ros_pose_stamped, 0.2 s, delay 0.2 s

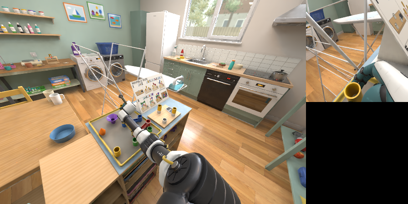R 666 -560 869, 76 12 -64, 16 -99 0, 30, tips 15 23 124, 24 68 125, 6 68 125, -10 41 58, -22 41 52. Base. Head -57 31. Camera 76 -81 1419, 42 -72 -56, -84 -54 6
pose: {position: {x: 0.6665, y: -0.5599, z: 0.8690}, orientation: {x: -0.902, y: -0.074, z: -0.424, w: 0.033}}
gripper: {position: 0.0297}
thumb: {thumb_x: 0.0149, thumb_y: 0.0231, thumb_z: 0.1242}
index: {index_x: 0.0240, index_y: 0.0675, index_z: 0.1253}
middle: {middle_x: 0.0064, middle_y: 0.0680, middle_z: 0.1254}
ring: {ring_x: -0.0097, ring_y: 0.0407, ring_z: 0.0578}
little: {little_x: -0.0216, little_y: 0.0408, little_z: 0.0520}
base: {forward: 0.0000, left: 0.0000, turn_left: 0.000}
head: {pan: -1.001, tilt: 0.549}

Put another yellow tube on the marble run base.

pose: {position: {x: 0.6379, y: -0.5216, z: 0.9288}, orientation: {x: -0.902, y: -0.079, z: -0.423, w: 0.036}}
gripper: {position: 0.0147}
thumb: {thumb_x: 0.0160, thumb_y: 0.0373, thumb_z: 0.1205}
index: {index_x: 0.0230, index_y: 0.0596, index_z: 0.1234}
middle: {middle_x: 0.0061, middle_y: 0.0610, middle_z: 0.1233}
ring: {ring_x: -0.0107, ring_y: 0.0423, ring_z: 0.0557}
little: {little_x: -0.0213, little_y: 0.0408, little_z: 0.0520}
base: {forward: -0.0001, left: -0.0001, turn_left: 0.000}
